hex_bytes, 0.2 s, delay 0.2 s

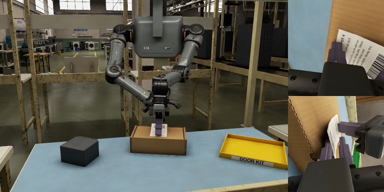R 75 411 1161, -11 34 -93, -4 -94 -34, 16. L 64 422 1068, -5 90 -44, 10 44 89, 0. Base. Camera 513, 0 23 97, 100 0 0

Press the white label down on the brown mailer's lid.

7FA7E2767800800800D3B800800800800800800FFF800800800
